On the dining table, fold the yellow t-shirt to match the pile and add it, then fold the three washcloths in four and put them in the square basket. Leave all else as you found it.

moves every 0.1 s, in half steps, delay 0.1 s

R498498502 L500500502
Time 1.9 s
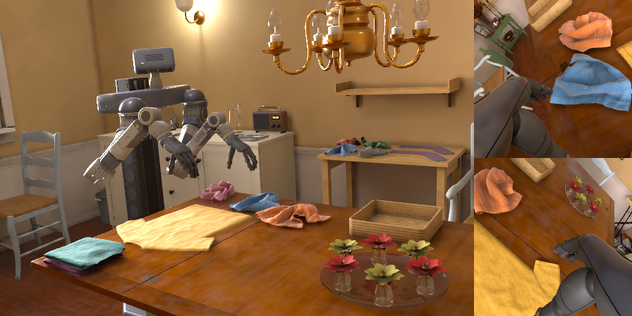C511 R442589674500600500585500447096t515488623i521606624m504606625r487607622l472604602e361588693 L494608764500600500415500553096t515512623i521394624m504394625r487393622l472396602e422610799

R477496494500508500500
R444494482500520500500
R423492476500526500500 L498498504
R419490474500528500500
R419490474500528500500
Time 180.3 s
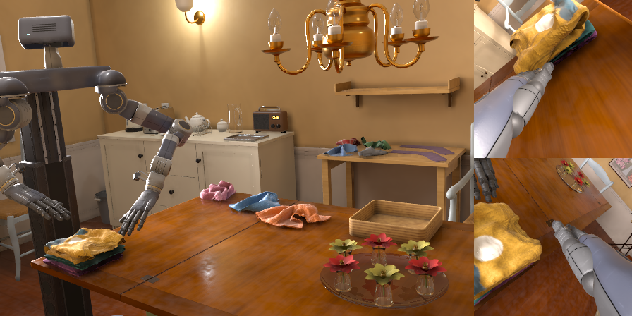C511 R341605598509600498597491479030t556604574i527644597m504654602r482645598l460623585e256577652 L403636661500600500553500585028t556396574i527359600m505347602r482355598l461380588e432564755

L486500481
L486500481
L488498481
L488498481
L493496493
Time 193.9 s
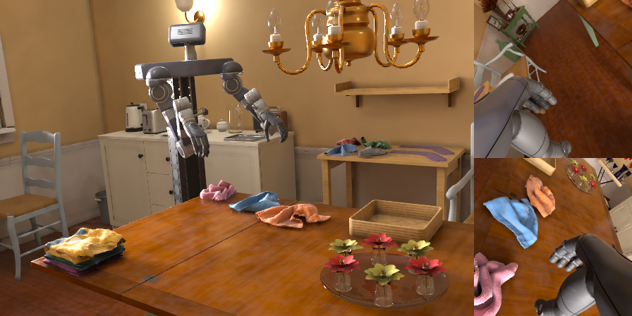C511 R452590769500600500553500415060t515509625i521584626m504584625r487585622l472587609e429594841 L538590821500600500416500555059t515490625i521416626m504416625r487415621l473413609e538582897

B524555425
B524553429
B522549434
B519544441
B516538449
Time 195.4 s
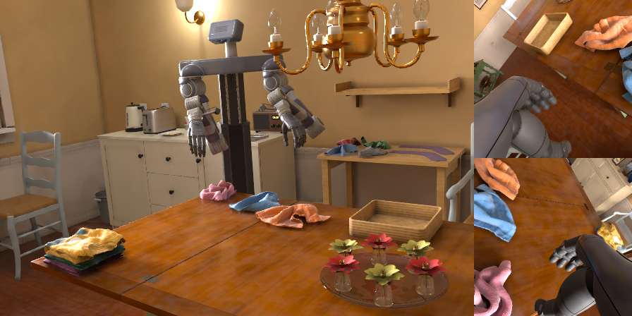C511 R453590773500600500510500401060t515509625i521584626m504584625r487585622l472587609e467594848 L554589781500600500450500586059t515490625i521416626m504416625r487415621l473413609e589582847

B520543458
B522547453
B525551448
B528555444
B529558440
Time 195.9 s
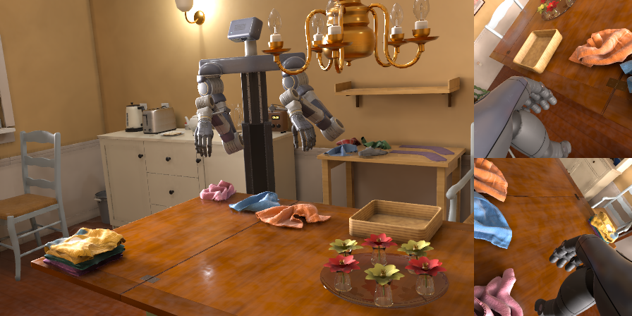C511 R461590771500600500492500400060t515509625i521584626m504584625r487585622l472587609e486594842 L561589760500600500466500594059t515490625i521416626m504416625r487415621l473413609e607582822

B530560438
B531562437
B532562437
B531562437
B531560439
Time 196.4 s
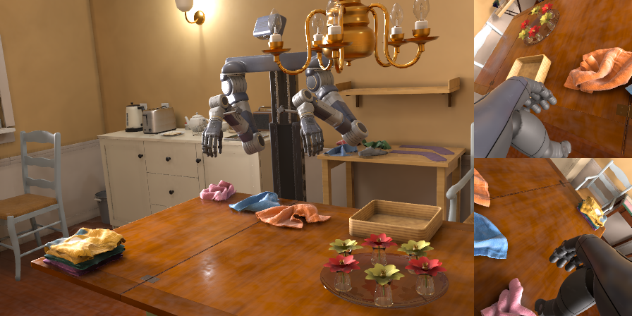C511 R470590766500600500468500405060t515509625i521584626m504584625r487585622l472587609e511594830 L565590732500600500489500599059t515490625i521416626m504416625r487415621l473413609e623582781

B529558441
B528555443
B526552447
B523548452
B520543457
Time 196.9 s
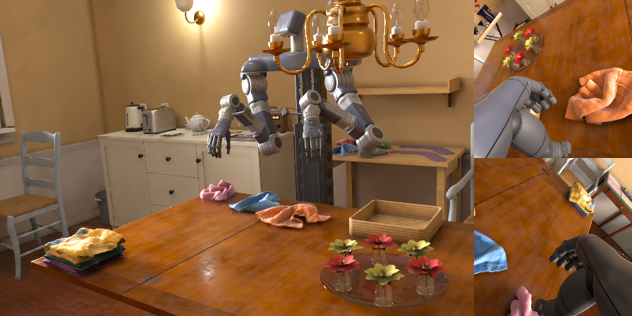C511 R477590759500600500449500414060t515509625i521584626m504584625r487585622l472587609e531594812 L562590705500600500511500599059t515490625i521416626m504416625r487415621l473413609e629582740

B518537462
B515531469
B511524476
B508517482
B505510489
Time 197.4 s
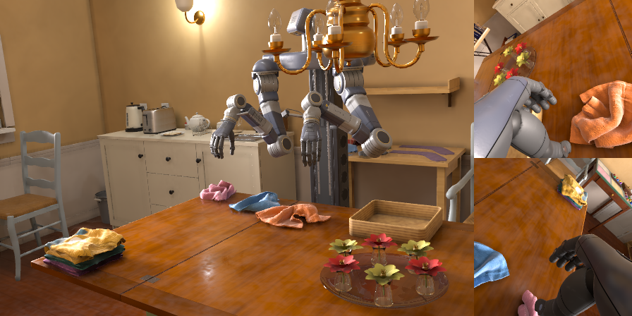C511 R480590755500600501438500421060t515509625i521584626m504584625r487585622l472587609e541594800 L557590691500600500524500597059t515490625i521416626m504416625r487415621l473413609e628582715

hold
hold
hold
B500501499
B501502499
